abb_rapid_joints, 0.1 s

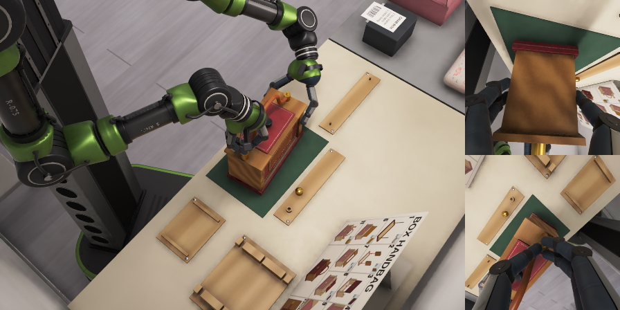R joints -37 -12 109 -12 -58 -161, 389 -16 980, 0 -1 -100, -93 -36 0, 0, tips 0 -9 145, 12 6 145, -12 6 145. L joints 23 14 42 69 -72 126, 453 179 872, -26 -77 -59, 95 -32 0, 94, tips 0 56 146, 12 -55 147, -12 -55 147. Torso joints 836. Base. Camera 551 -637 2039, -15 48 -86, 97 24 -4
T_ROB_R: MoveAbsJ [-36.8,-12.2,108.7,-12.3,-58.3,-161.3], vmax, fine, tool0;
T_ROB_R: g_MoveTo 0.0;
T_ROB_R: Set_thumb [0.0,-9.2,145.4];
T_ROB_R: Set_index [11.5,5.9,145.4];
T_ROB_R: Set_middle [-11.5,6.1,145.1];
T_ROB_L: MoveAbsJ [22.7,14.2,42.4,69.3,-72.2,125.7], vmax, fine, tool0;
T_ROB_L: g_MoveTo 94.3;
T_ROB_L: Set_thumb [0.0,56.1,145.8];
T_ROB_L: Set_index [11.5,-55.2,147.3];
T_ROB_L: Set_middle [-11.5,-55.2,146.9];
Set_torso [835.6];
Set_base [0.0,0.0,0.0];

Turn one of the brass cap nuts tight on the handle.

T_ROB_R: MoveAbsJ [-41.4,-9.8,105.9,-30.0,-69.3,-129.1], vmax, fine, tool0;
T_ROB_R: Set_thumb [0.0,-9.1,145.4];
T_ROB_R: Set_index [11.5,5.7,145.6];
T_ROB_R: Set_middle [-11.5,5.8,145.2];
T_ROB_L: MoveAbsJ [22.6,14.4,42.2,69.4,-72.2,125.6], vmax, fine, tool0;
T_ROB_L: g_MoveTo 79.4;
T_ROB_L: Set_thumb [0.0,46.2,146.6];
T_ROB_L: Set_index [11.5,-46.3,148.1];
T_ROB_L: Set_middle [-11.5,-46.3,147.7];
Set_base [-0.1,-0.2,0.0];
